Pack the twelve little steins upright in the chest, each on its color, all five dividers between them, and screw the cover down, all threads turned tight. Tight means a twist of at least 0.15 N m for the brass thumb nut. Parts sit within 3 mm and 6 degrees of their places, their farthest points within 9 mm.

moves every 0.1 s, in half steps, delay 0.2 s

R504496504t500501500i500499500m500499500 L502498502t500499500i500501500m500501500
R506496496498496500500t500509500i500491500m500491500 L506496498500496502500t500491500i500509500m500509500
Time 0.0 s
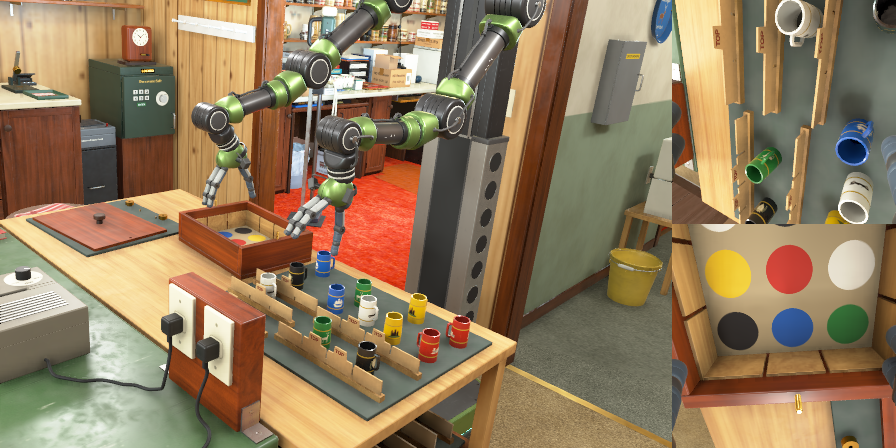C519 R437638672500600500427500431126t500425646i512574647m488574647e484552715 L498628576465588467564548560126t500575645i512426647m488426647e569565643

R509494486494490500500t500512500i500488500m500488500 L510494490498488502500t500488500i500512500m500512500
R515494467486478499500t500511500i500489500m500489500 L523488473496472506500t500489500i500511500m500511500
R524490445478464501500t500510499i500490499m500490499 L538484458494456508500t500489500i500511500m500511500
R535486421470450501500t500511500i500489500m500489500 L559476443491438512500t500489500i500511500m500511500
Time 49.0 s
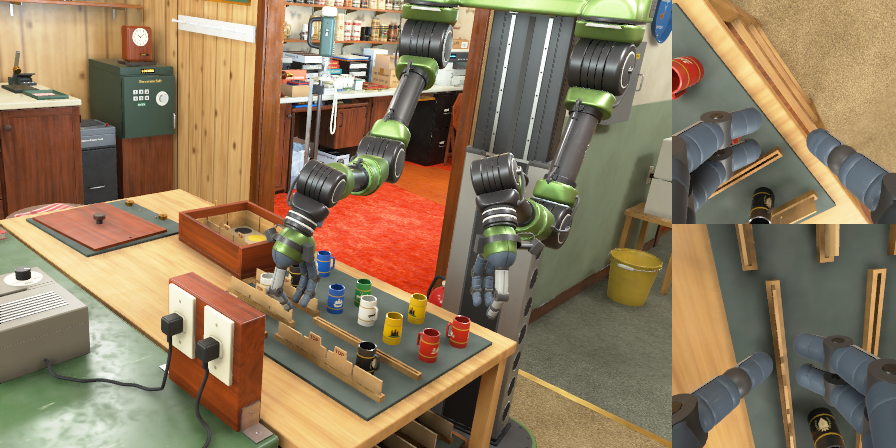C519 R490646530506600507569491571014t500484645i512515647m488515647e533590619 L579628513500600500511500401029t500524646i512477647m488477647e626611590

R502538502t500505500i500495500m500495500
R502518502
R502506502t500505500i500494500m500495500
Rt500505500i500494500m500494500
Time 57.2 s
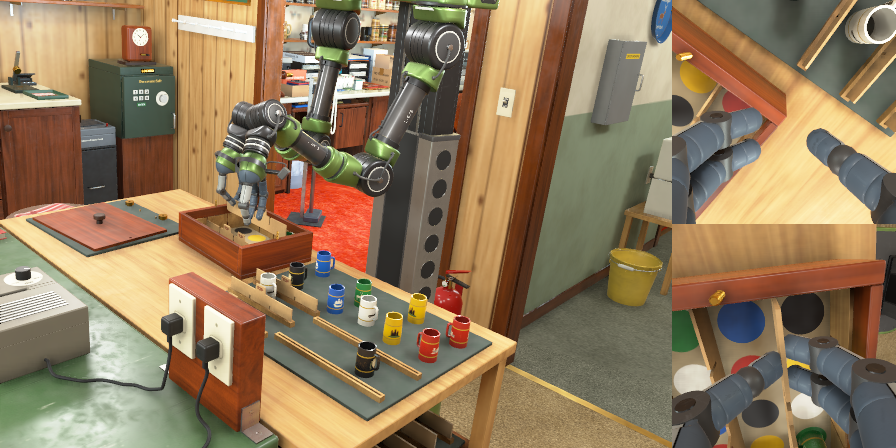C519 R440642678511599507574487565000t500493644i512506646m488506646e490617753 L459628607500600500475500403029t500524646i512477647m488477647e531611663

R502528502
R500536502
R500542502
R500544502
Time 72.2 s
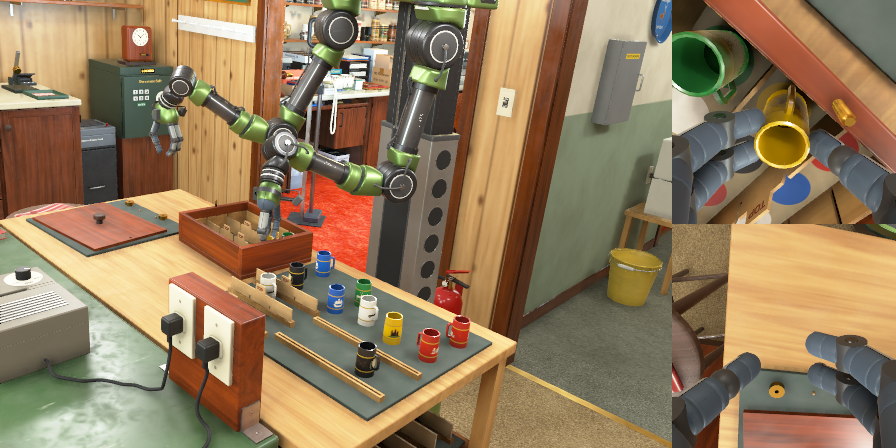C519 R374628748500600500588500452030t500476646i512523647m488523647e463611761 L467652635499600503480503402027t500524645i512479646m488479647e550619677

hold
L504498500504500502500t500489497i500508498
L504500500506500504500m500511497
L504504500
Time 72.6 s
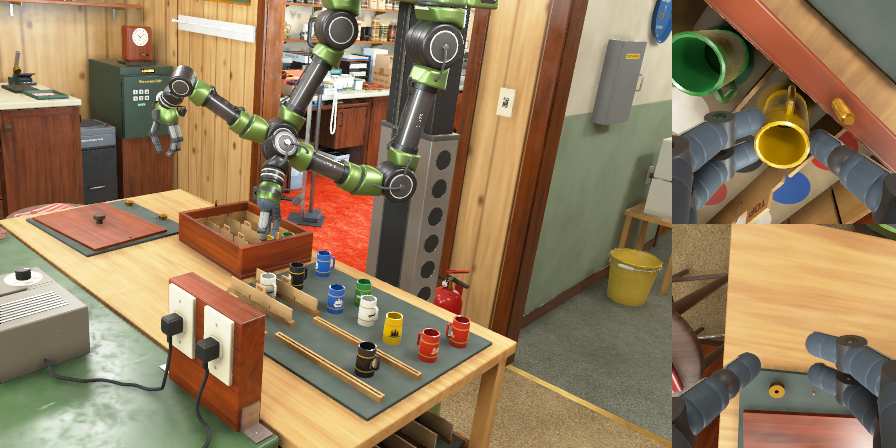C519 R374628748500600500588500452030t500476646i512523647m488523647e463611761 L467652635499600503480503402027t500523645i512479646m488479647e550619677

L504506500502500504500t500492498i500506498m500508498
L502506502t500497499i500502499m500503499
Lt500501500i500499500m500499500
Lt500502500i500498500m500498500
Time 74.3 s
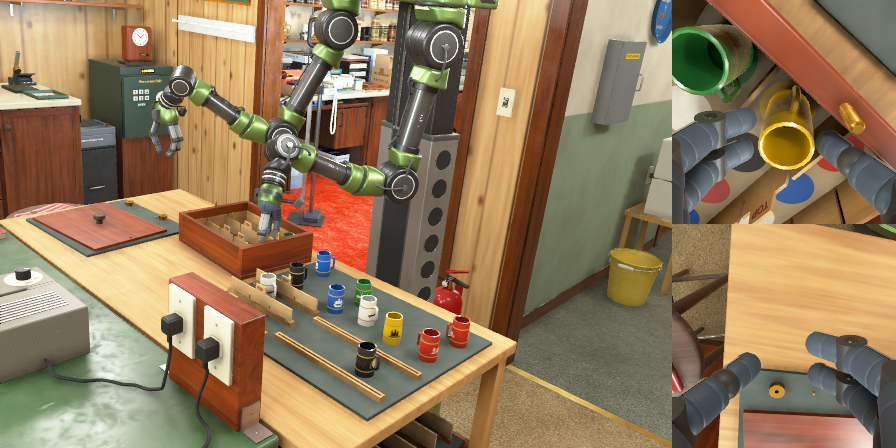C519 R374628748500600500588499452030t500476646i512523647m488523647e463611761 L467652635497600505480505402040t500530645i512474647m488473647e551619677

L516420495t500501500i500495500m500496500
L545422484498496498500
L573440473498490498500
L598468464496486496500
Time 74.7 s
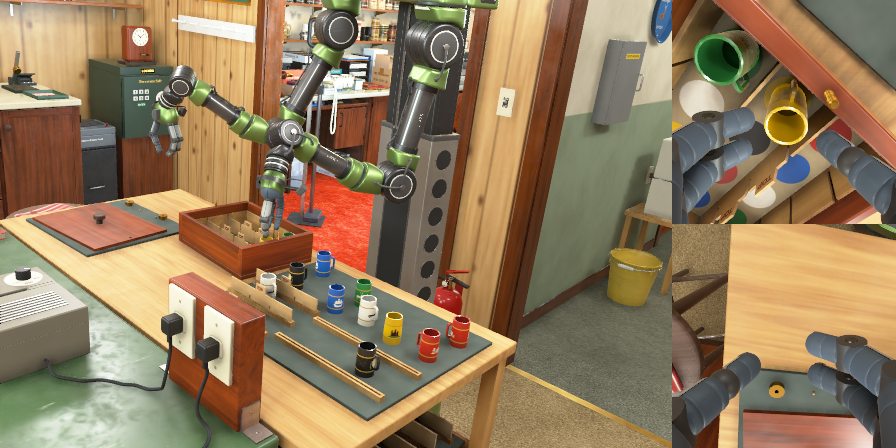C519 R374628748500600500588499452030t500476646i512523647m488523647e463611761 L470640634497600505481504402043t500531645i512470647m488470647e549618676

L608486461496484496500
L612496459496486496500
L610502461496486496500
L600514464494486496500
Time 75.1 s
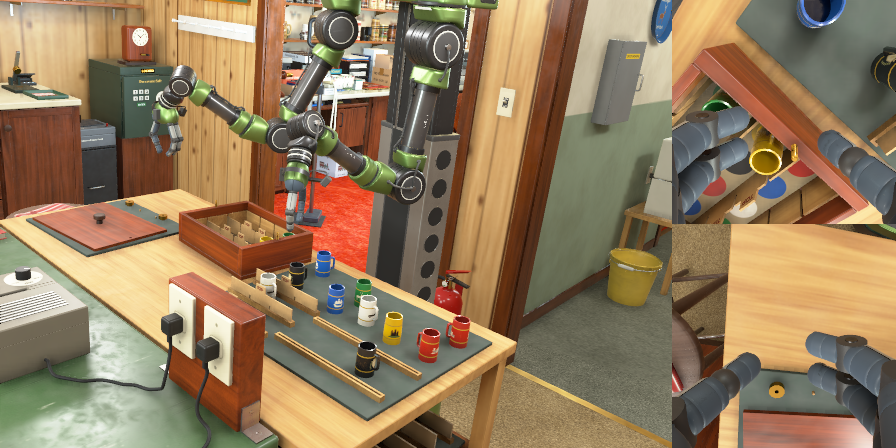C519 R374628748500600500588499452030t500476646i512523647m488523647e463611761 L488636627498600503490503401045t500531645i512469647m488469647e558620679

L585528470494488498500
L557536480496492498500
L530536489
L510524496
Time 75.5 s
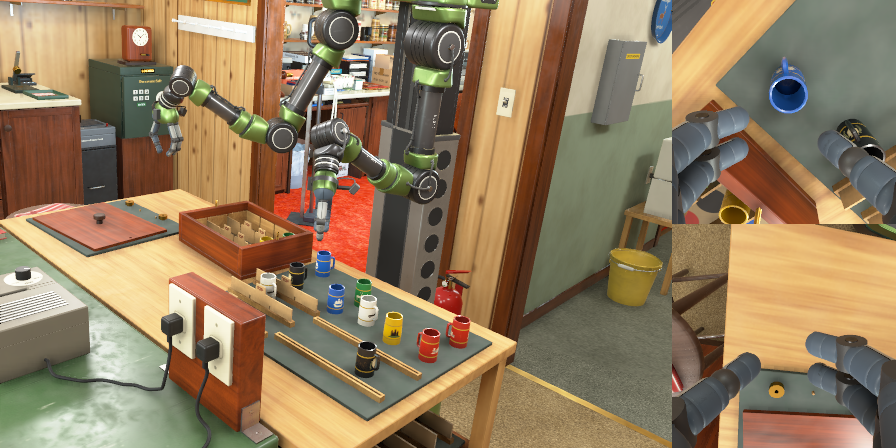C519 R374628748500600500588500452030t500476646i512523647m488523647e463611761 L503640621499600500497500400045t500531645i512469647m488469647e568620684

hold
hold
L502500502
hold
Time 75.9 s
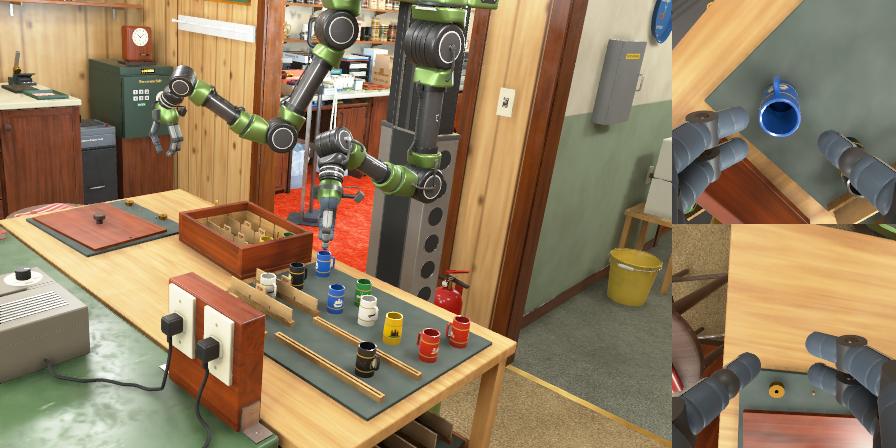C519 R374628748500600500588500452030t500476646i512523647m488523647e463611761 L504643620500600500498500400045t500531645i512469647m488469647e569620685

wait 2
L502510500
L502520502
L502534502
L502540502
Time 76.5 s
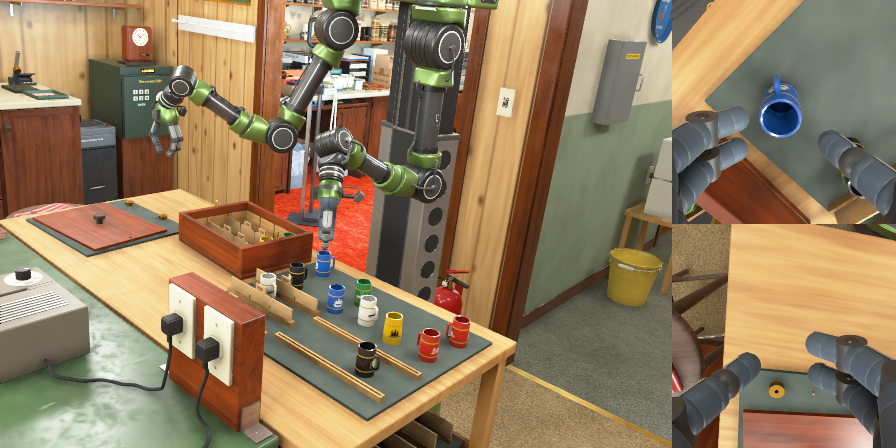C519 R374628748500600500588500452030t500476646i512523647m488523647e463611761 L504644620500600500498500400045t500531645i512469647m488469647e570620686

L502540502
L502532500t500497501i500504500m500505500
L502520500t500496501i500505500m500506500
L502510500t500495500i500505500
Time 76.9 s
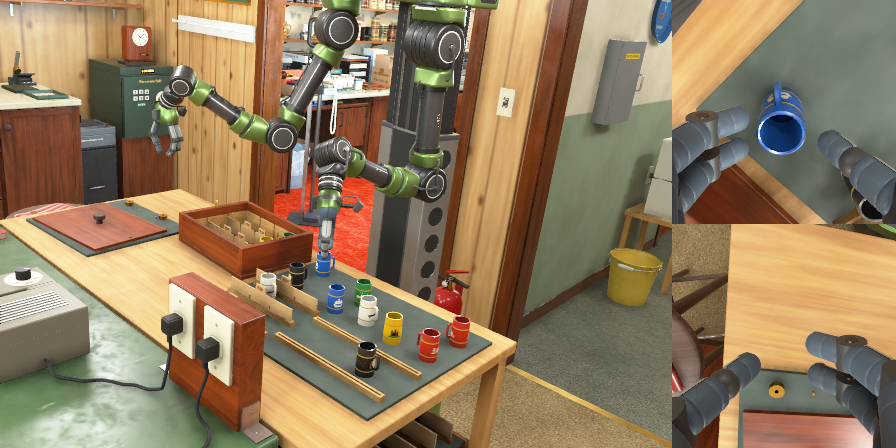C519 R374628748500600500588500452030t500476646i512523647m488523647e463611761 L504651620500600500498500400045t500531645i512469647m488469647e572620687

Lt500494500i500505500m500506500
Lt500494500i500505500m500506500
Lt500495500i500505500m500506500
Lt500499500i500505500m500501500
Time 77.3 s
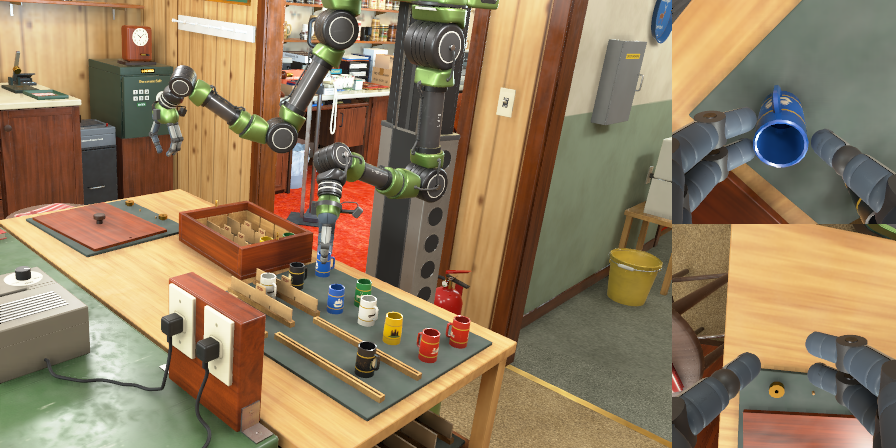C519 R374628748500600500588500452030t500476646i512523647m488523647e463611761 L504653620500600500498500400032t500525646i512475647m488476647e572620687

Lt500496499i500502500m500503499
L502498500t500491497i500505498m500507497
L502484500t500486495i500509497m500511496
L502466500t500486495i500510497
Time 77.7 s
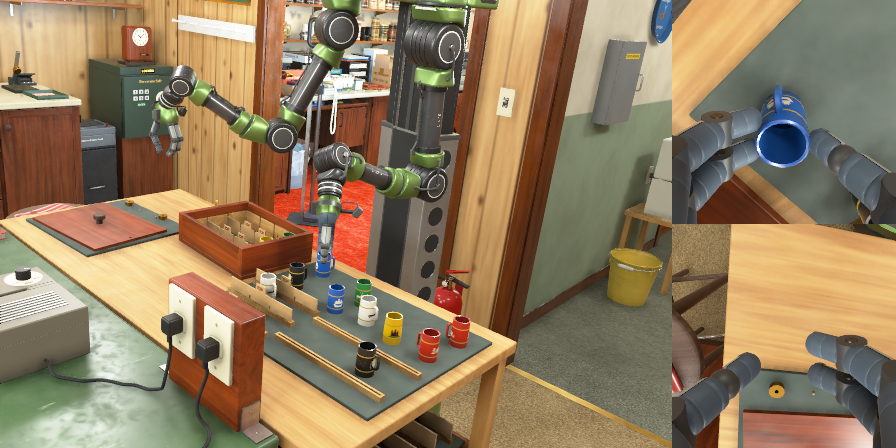C519 R374628748500600500588500452030t500476646i512523647m488523647e463611761 L504653620500600500498500400029t500524646i512477647m488478647e572620687

L502432500i500510497m500511497
L498408504
L483400513500504500500
L465412526500508500500
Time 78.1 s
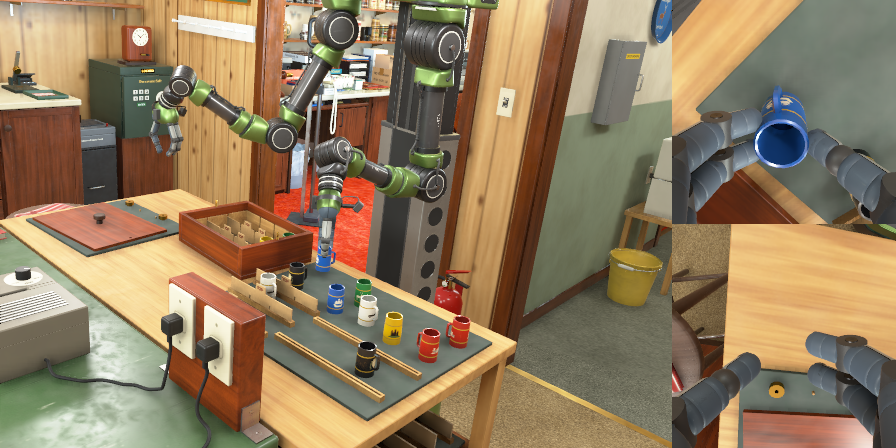C519 R374628748500600500588500452030t500476646i512523647m488523647e463611761 L504646620500600500498500400027t500522645i512477647m488478647e570620685

L440440545500514500500
L419468561502518500500
L405486572502520500500
L401492574502520500500
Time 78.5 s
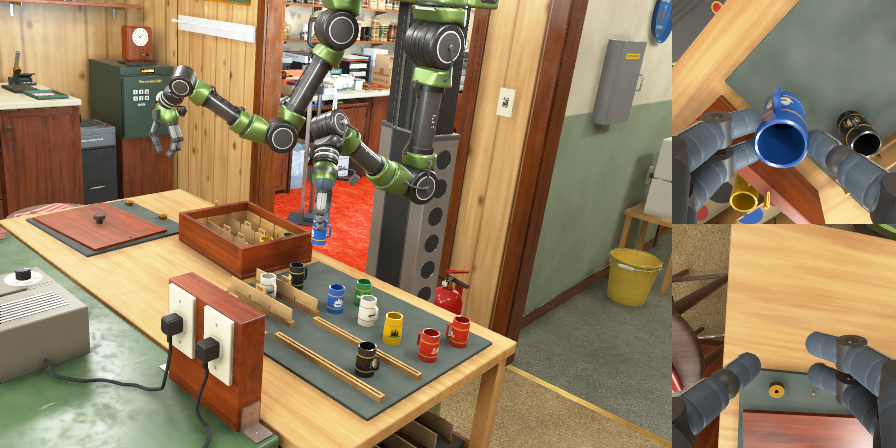C519 R374628748500600500588500452030t500476646i512523647m488523647e463611761 L497632626500600499492499400027t500522645i512477647m488478647e562620680

L399492576500522500500
L399492574500522500500
L399492574500522502500
L401492574502522502500
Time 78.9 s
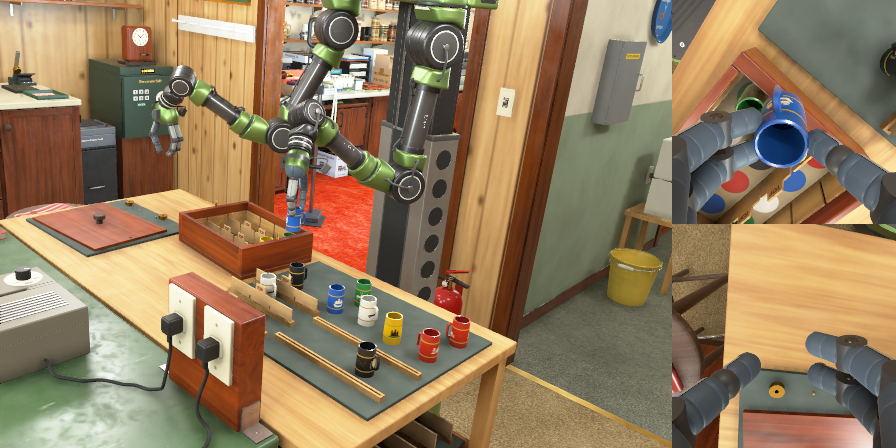C519 R374628748500600500588500452030t500476646i512523647m488523647e463611761 L479630639501600499479500402027t500522645i512477647m488478647e551619678

L401492574502522502500
L401492574502522502500
L401492574502522502500
L401490574500522502500
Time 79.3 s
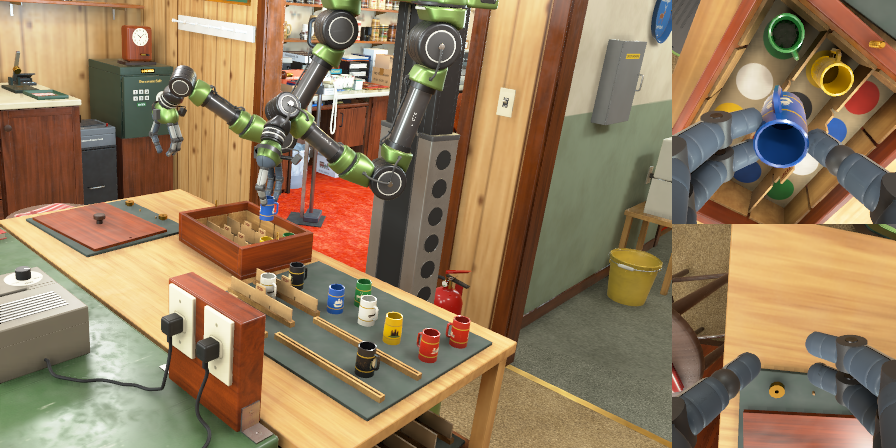C519 R374628748500600500588500452030t500476646i512523647m488523647e463611761 L460629653500600500466500406027t500522645i512477647m488478647e539616679

L403490572500520500500
L409492568500520500500
L430494553502516502500
L452494536502510502500
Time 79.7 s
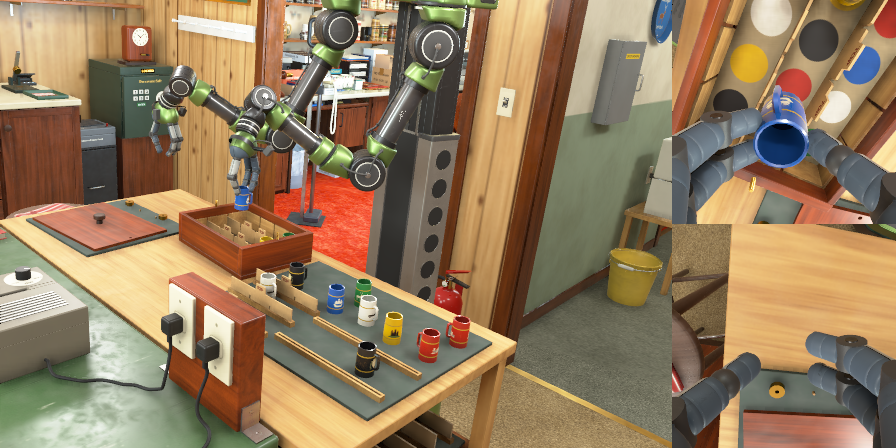C519 R374628748500600500588500452030t500476646i512523647m488523647e463611761 L442628666501600499454500411027t500522645i512477647m488478647e525611683

L477496519
L492496508500502502500
hold
hold
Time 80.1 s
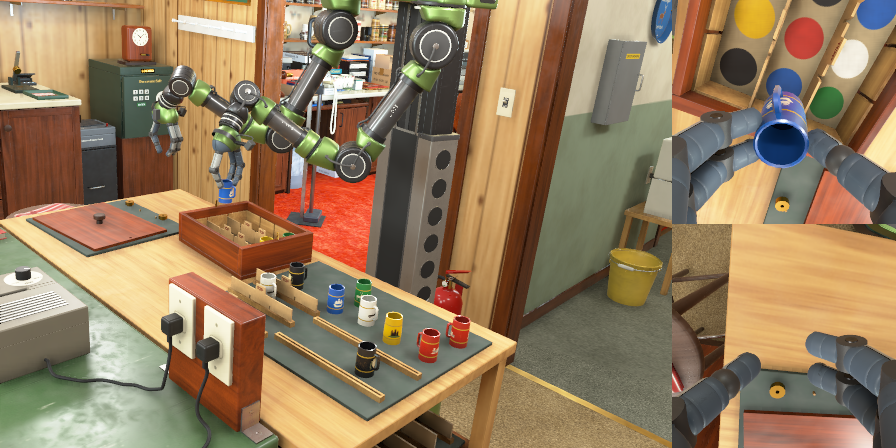C519 R374628748500600500588499452030t500476646i512523647m488523647e463611761 L433627673501600500448500414027t500522645i512477647m488478647e520609684

hold
L504514498502500500500
L504530496502500498500
L504550494
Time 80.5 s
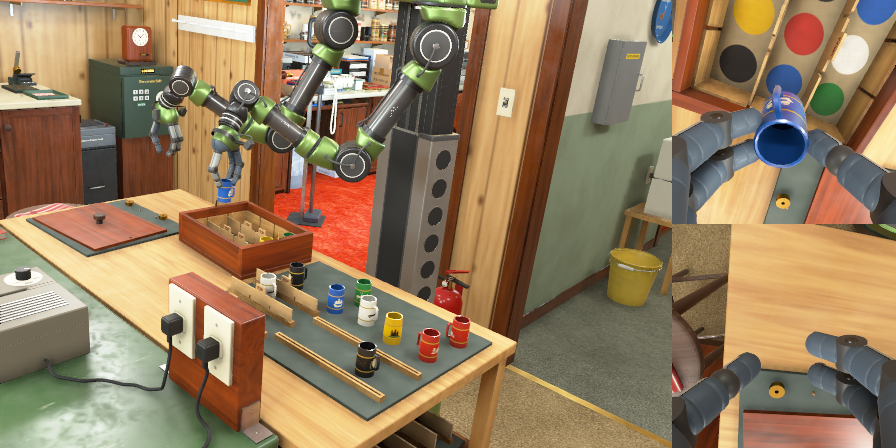C519 R374628748500600500588499452030t500476646i512523647m488523647e463611761 L433628673500600500448500415027t500522645i512477647m488478647e521609684

L502564494502500496500
L504576496
L504580498
L504574500
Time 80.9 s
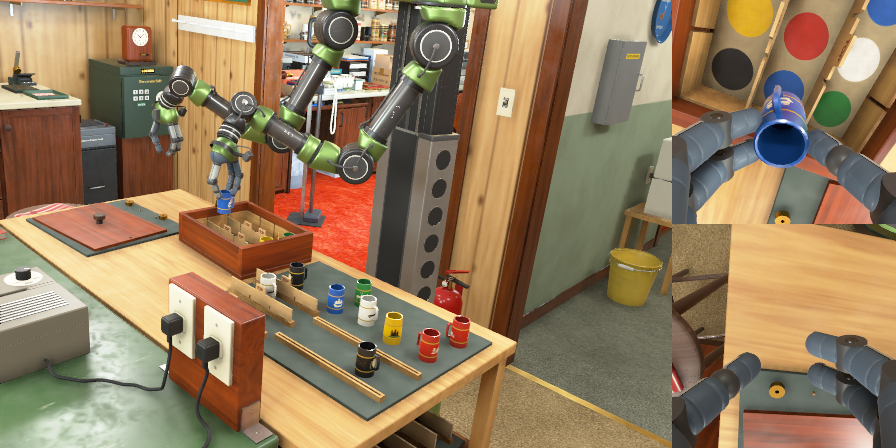C519 R374628748500600500588499452030t500476646i512523647m488523647e463611761 L433638672502600501448502415027t500522645i512477647m488478647e523610684

L502562500
L502544500t500488496i500511496
L502528500t500491498i500508498m500508498
L502514500t500497499i500503499m500503499
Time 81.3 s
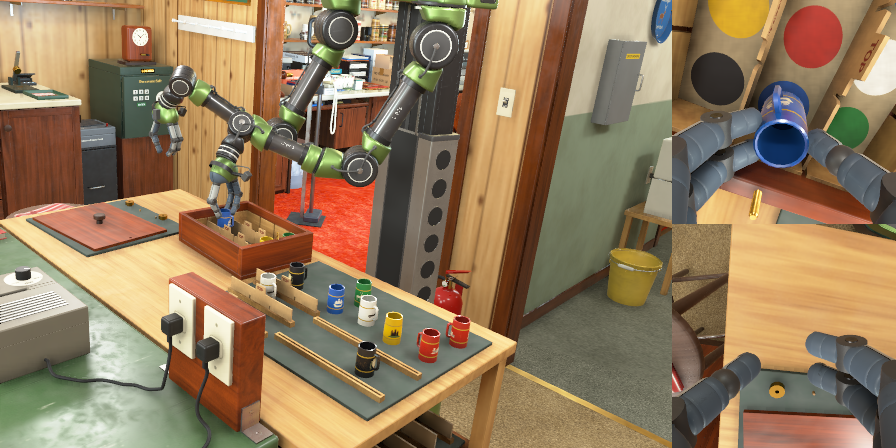C519 R374628748500600500588499452030t500476646i512523647m488523647e463611761 L433650672503600501448503415027t500522645i512478647m488478647e526611684

Lt500501500i500499500m500499500
Lt500502500i500498500m500498500
Lt500503500i500497500m500497500
Lt500504500i500496500m500496500
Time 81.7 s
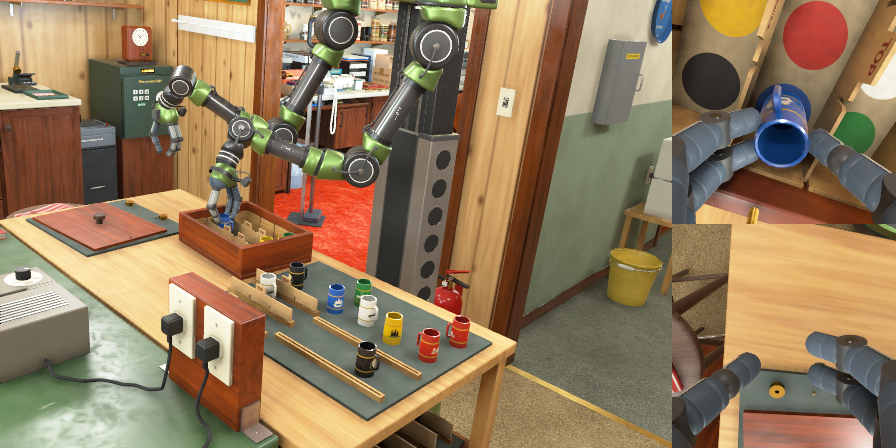C519 R374628748500600500588499452030t500476646i512523647m488523647e463611761 L433652672502600501448502415030t500524645i512476647m488477647e526612684

L504500498t500504500i500496500m500496500
Li500498500
hold
L502498500t500501500
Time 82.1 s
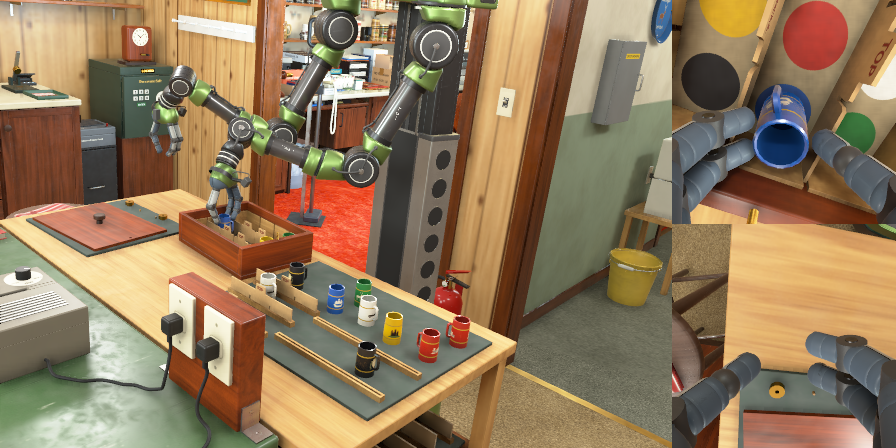C519 R374628748500600500588499452030t500476646i512523647m488523647e463611761 L433653672502600501448502415038t500528645i512472647m488473647e527612684

Lt500501500
hold
Lt500501500
hold
R502498498t500505500i500496500m500495500 L502496500t500502501
R503498488496504502500t500506500i500495500 L502482500
R503500474490506504500t500506500i500495500m500494500 L504464498
R502500448480512507500t500506500i500495500m500494500 L508434490t500500499
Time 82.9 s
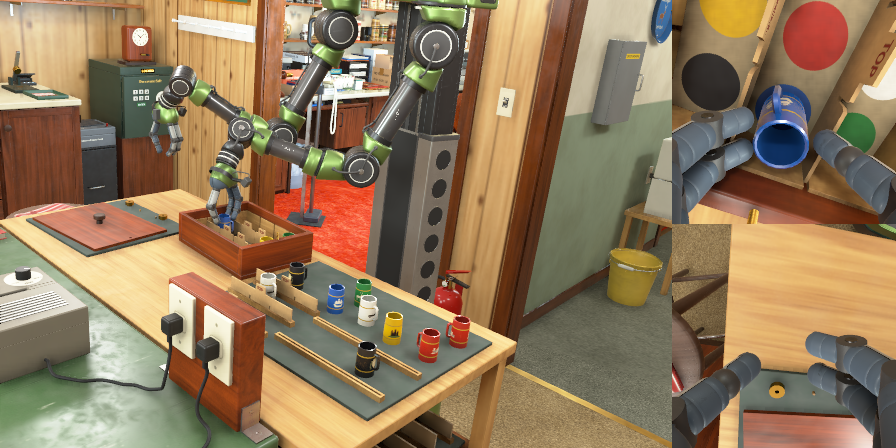C519 R374628748500600500588499452026t500478646i512521647m488521647e463611761 L433652672502600501448502415040t500529646i512472647m488472647e526612684

R501500422470520509500t500505500i500495500m500495500 L517412479t500495500i500505500m500505500
R502496398460526510500t500504498i500497499m500497499 L532418455500492500500t500496499i500502499m500503499
R505494382454532510500t500510496i500492497m500493497 L547442434500486500500t500492499i500505499m500505499
R508490372448534508500t500501500i500498500m500499500 L562468413500480500500t500498500i500501500m500501500
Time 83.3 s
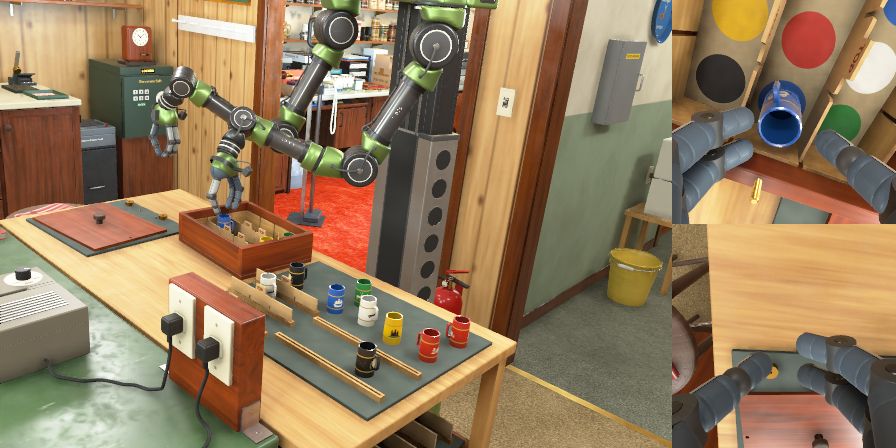C519 R374628737496599486583496444013t500485646i512515647m488514647e464611759 L435640670502600501448502414036t500528646i512474647m488474647e525611683

R510486368446538506500t500498501i500500501 L568482401500478500500t500495498i500504499m500504499
R510480370444540504500 L573490393500478500500t500501501i500501501m500500501
R514476372442542501500t500498501 L575490393498478500500t500497500i500502500m500502500
R517472375440544497500 L575490393498478500500t500494499i500504499m500505499
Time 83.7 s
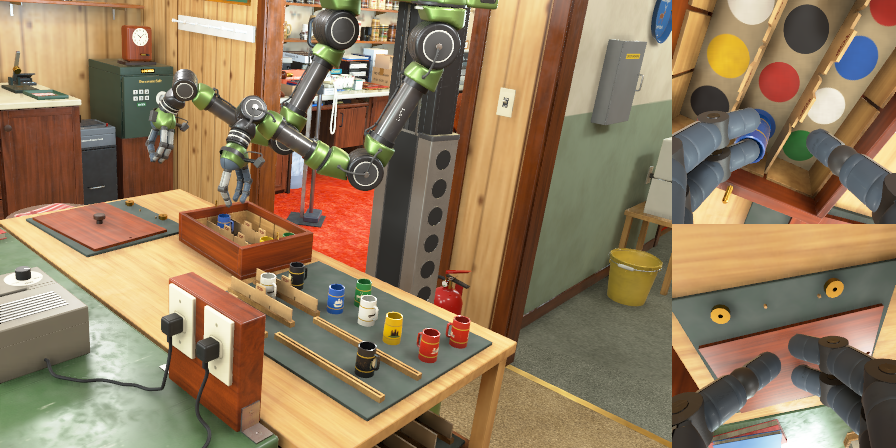C519 R374627714485590458570480431008t500487645i512512646m488513646e466611756 L445635654501600502459502409028t500522644i512477646m488478646e531613678

R521468375436546491500 L573490393498478500500t500501500i500499500m500499500
R523464375435550487500 L573492393498478500500i500499501
R527462377433554481500 L573490393498478500500i500498501m500497501
R533462383431560475500 L575490393498478500500
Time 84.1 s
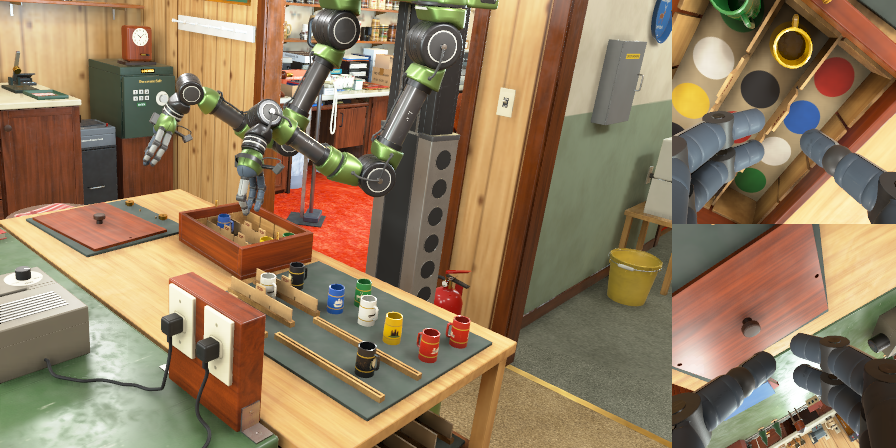C519 R376621690471570434549452427010t500486646i512513647m488513647e469612753 L457633634501600502472502404025t500521645i512479646m488479646e537615673

R539466392431562469500 L575490393498478500500
R544472404434564463500 L575490393498478500500
R550480414436564457500 L573490393498478500500
R555490426440566451500 L573490393498478500500
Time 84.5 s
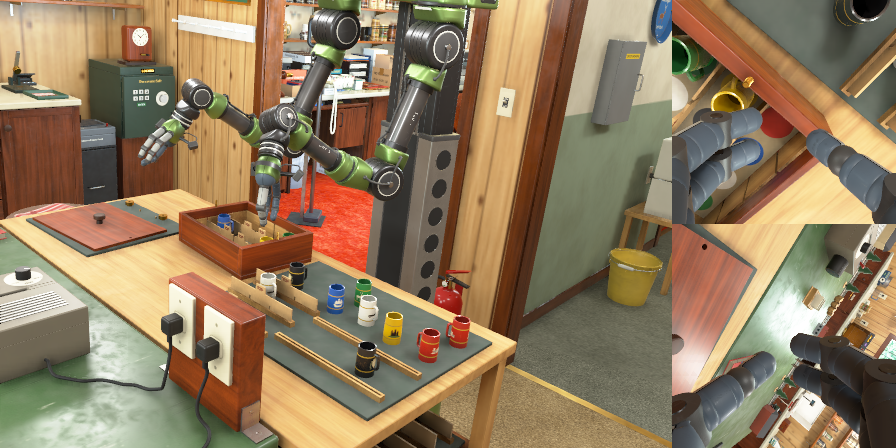C519 R381614668453545424514419443010t500486646i512513647m488513647e472612749 L470632615500600501485501401029t500524645i512477647m488477647e540615668

R561500435446566446500 L573490393498478500500
R570512445453566440500 L573490393498478500500
R578520453457564436500 L571490395498478500500
R592532464463566432500 L571490397498480500500
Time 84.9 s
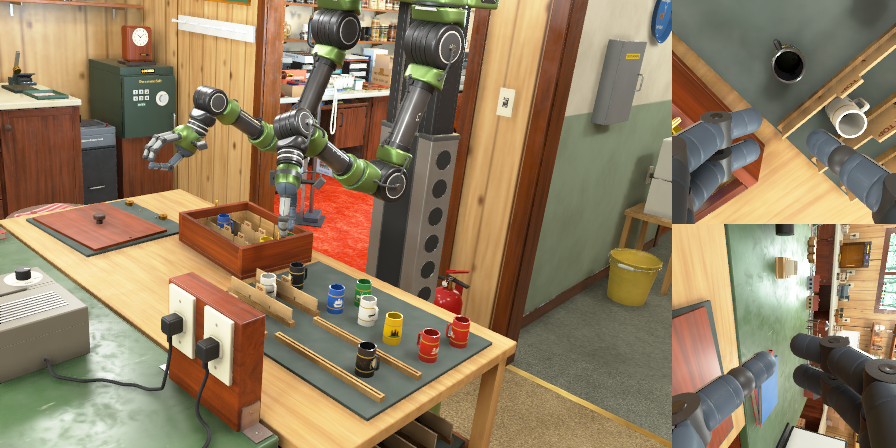C519 R391613655435536433470407479010t500486646i512513647m488513647e477612745 L483630595500600501499501400029t500524645i512477647m488477647e541614661

R601538470467564430500 L566490405498480500500
R611544477475562429500 L553490424498484500500
R617546481481560429500 L538492448498488500500
R621546489489556431500 L521496473
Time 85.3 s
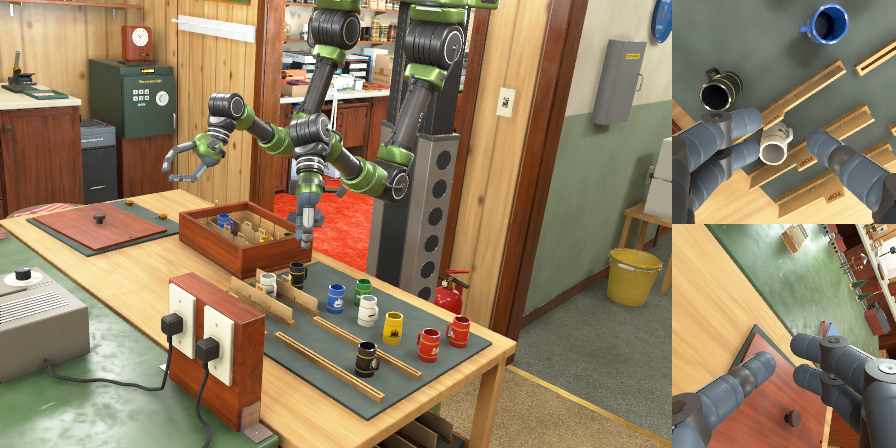C519 R407619648429551452435427519010t500486646i512513647m488513647e481613743 L495629576500600501512501401029t500524645i512477647m488477647e542612652

R624544493493552434500
R626540500499548436500
R626536502501546438500
R628532506505542440500
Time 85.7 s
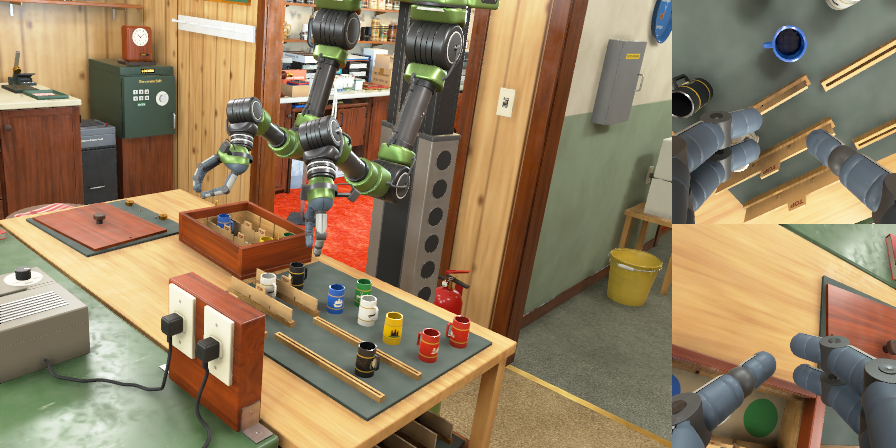C519 R429628645442576470422460549010t500486646i512513647m488513647e486613741 L498628570499600500516500401029t500524645i512477647m488477647e542611650

R628528508509540442500
R630522510512538444500
R628516512514538447500
R618510513514534453500
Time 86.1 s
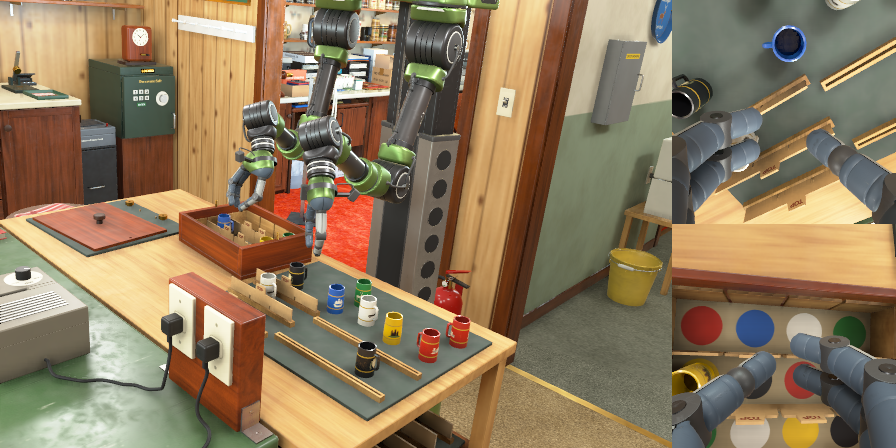C519 R453634646467593485428486568010t500486646i512513647m488513647e489613740 L498628571500600500516500401029t500524645i512477647m488477647e542611650

R604506513514528459500
R576502511511520468500
R550500508509514478500
R526498505
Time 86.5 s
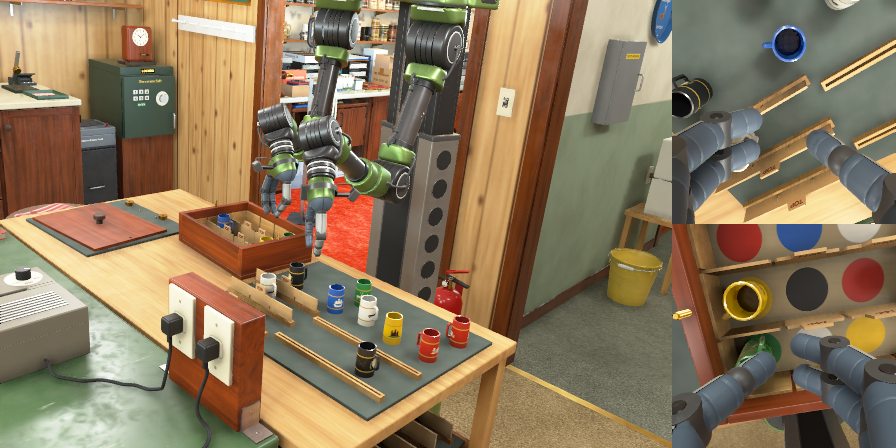C519 R474637648493600497441498581010t500486646i512513647m488513647e492614740 L498628571500600500516500401029t500524645i512477647m488477647e542611650

hold
hold
R500498504
hold
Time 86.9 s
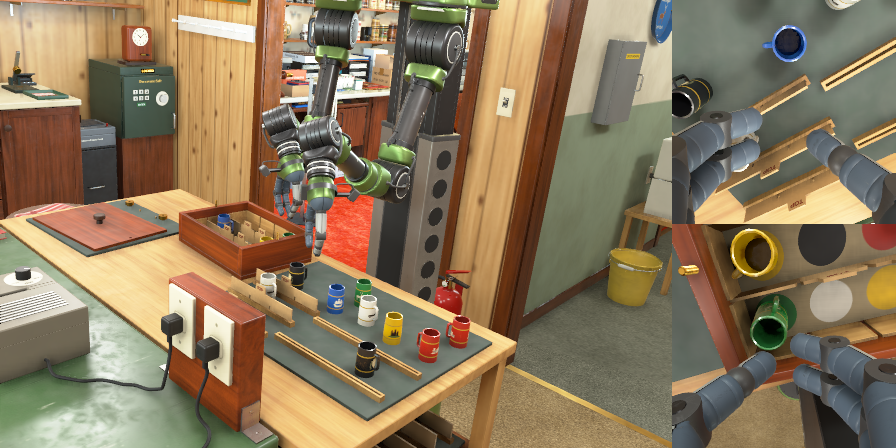C519 R479637648500600500445500583010t500486646i512513647m488513647e492613739 L498628571500600500516500401029t500524645i512477647m488477647e542611650

hold
hold
L500496504
L498496506
R498498504
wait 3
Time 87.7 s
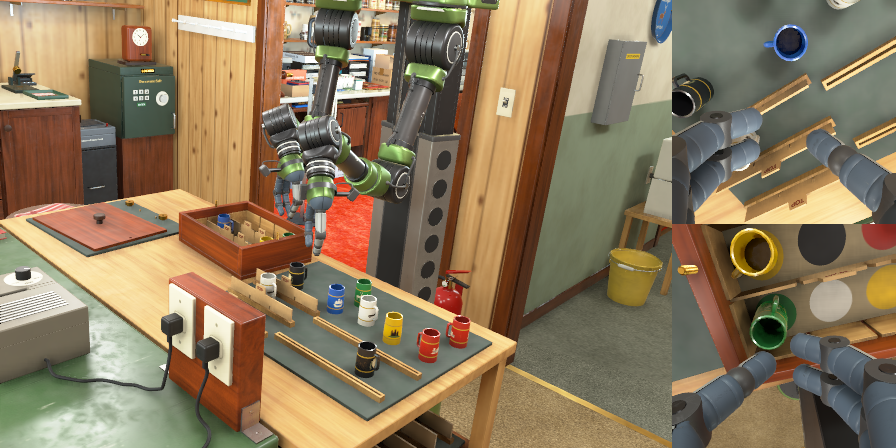C519 R478637648500600500445500583010t500486646i512513647m488513647e492614739 L498628571500600500516500401029t500524645i512477647m488477647e542611650

R502510502 L502498502
R502524502
R502538504
R500546504
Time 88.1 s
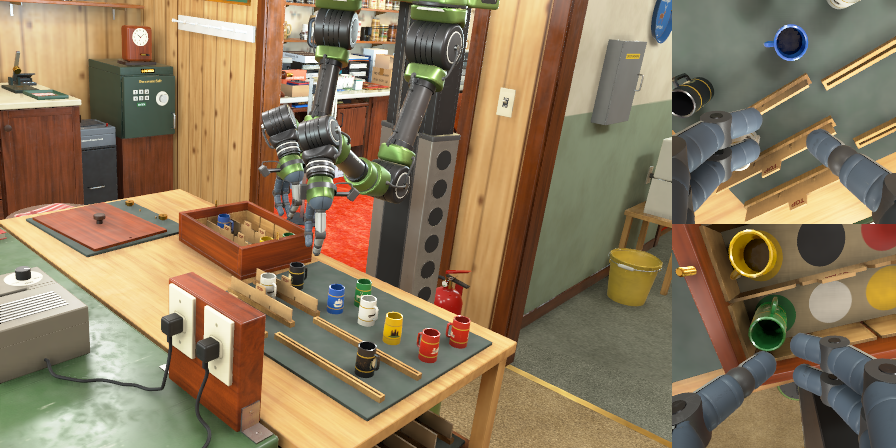C519 R478638648500600501445499583010t500486646i512513647m488513647e492614740 L498628571500600500516500401029t500524645i512477647m488477647e542611650

R500550504
R500548502
R502542502
R502534502t500504500i500496500m500496500
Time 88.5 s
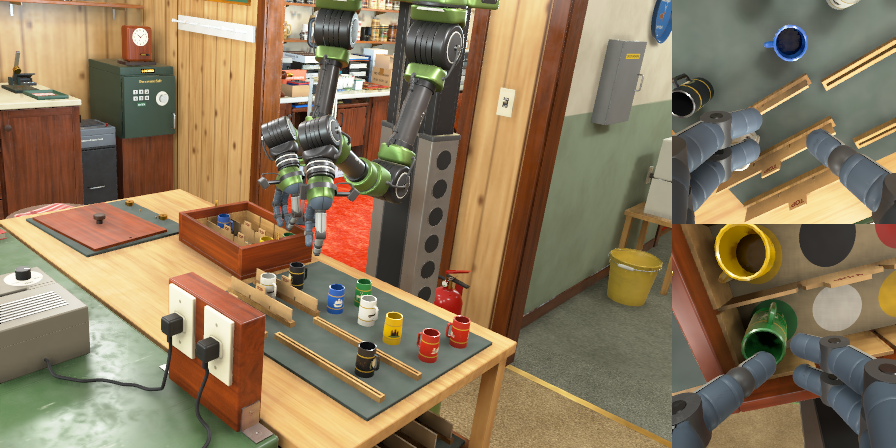C519 R478647648500600501445499583010t500486646i512513647m488513647e493615743 L498628571500600500516500401029t500524645i512477647m488477647e542611650

R500522502t500505500i500495500m500495500
R500510502t500505500i500495500m500495500
Rt500505500i500495500m500495500
Rt500501500i500499500m500499500
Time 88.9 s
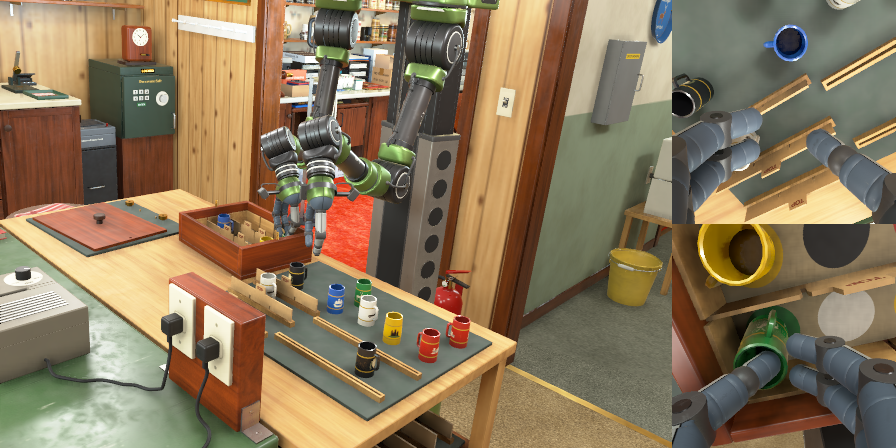C519 R478652648500600501445500583001t500490646i512509647m488509647e493615744 L498628571500600500516500401029t500524645i512477647m488477647e542611650

Rt500505497i500496498m500496498
Rt500510494i500493496m500493496
Rt500514493i500489495m500489495
hold
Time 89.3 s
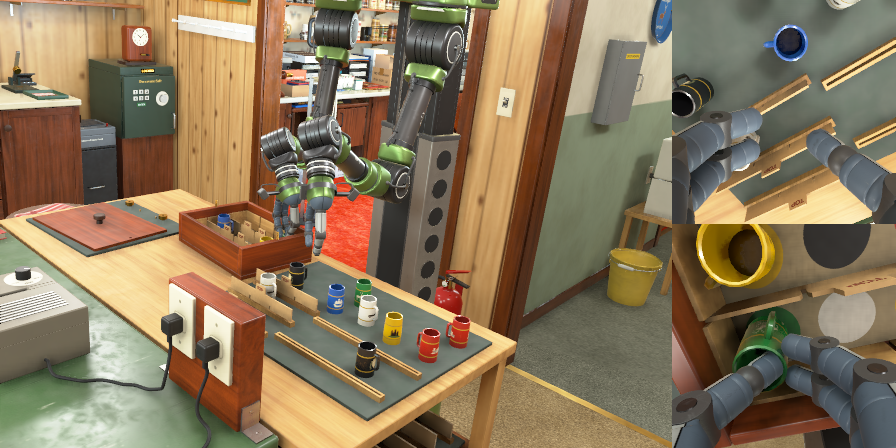C519 R478652648500600500445500583000t500493644i512506646m488506646e493615744 L498628571500600500516500401029t500524645i512477647m488477647e542611650

hold
R500486504
R500472504
R500452502
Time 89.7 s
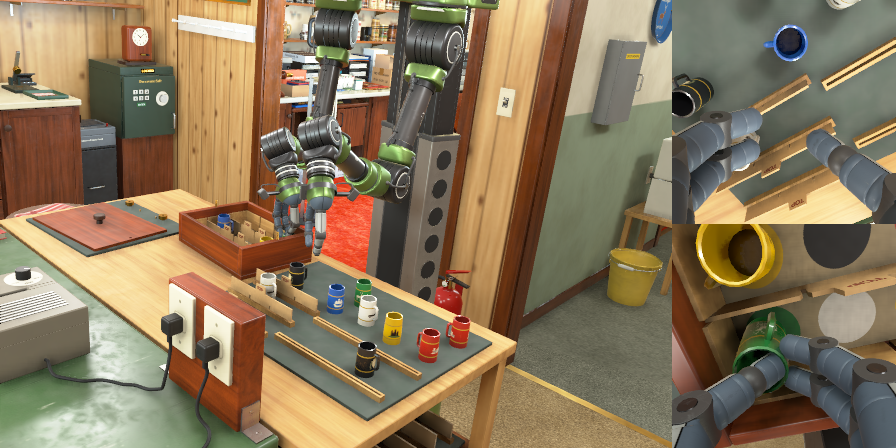C519 R478652648500600501445499583000t500494644i512506646m488506646e493615744 L498628571500600500516500401029t500524645i512477647m488477647e542611650

R500440502
R502430502
R502430502
R502440502
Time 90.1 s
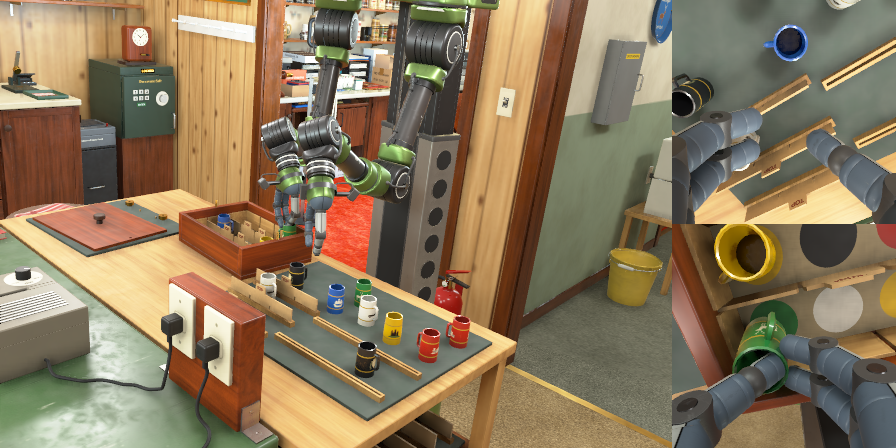C519 R478642648500600500445500583000t500494644i512506646m488506646e492614741 L498628571500600500516500401029t500524645i512477647m488477647e542611650

R500454502
R500472504
R500488504
hold
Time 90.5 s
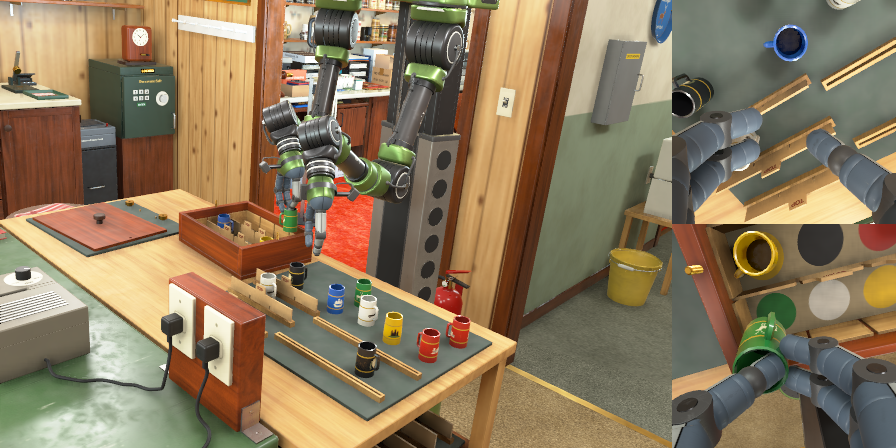C519 R479633648500600500445500583000t500494644i512506646m488506646e492613738 L498628571500600500516500401029t500524645i512477647m488477647e542611650

hold
R496512506504500502500
R494528508506500504500
R494552508506500504500
R498570506
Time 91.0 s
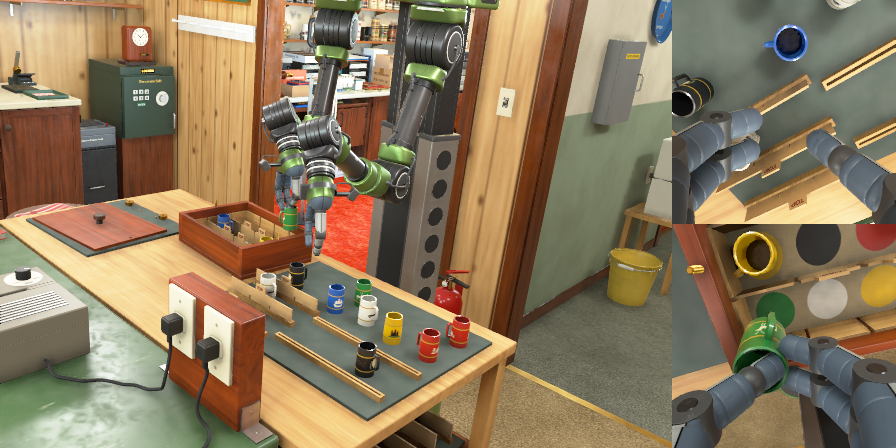C519 R478634649499600502445498583000t500494644i512506646m488506646e492613738 L498628571500600500516500401029t500524645i512477647m488477647e542611650

R500576504
R500570502
R500552502
R500534504
